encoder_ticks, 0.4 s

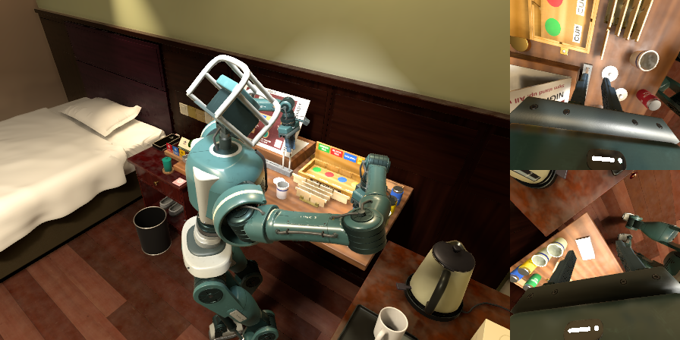R joints 114 40 -105 101 -73 87 128, 454 -168 496, 0 0 -100, -94 -35 0, 74. L joints 84 86 -76 117 -83 88 -19, 377 372 454, 11 -14 -98, -77 -64 0, 26. Torso joints 410. Base. Camera -71 -865 1239, 18 80 -57, 98 -22 0
3341,2502,849,3202,1223,3037,3506,74,3009,3030,1179,3383,1101,3047,1833,26,410,0,0,2048

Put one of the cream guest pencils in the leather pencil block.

3341,2502,849,3202,1223,3037,3506,74,3000,3055,1179,3361,1103,3044,1787,26,410,0,0,2048
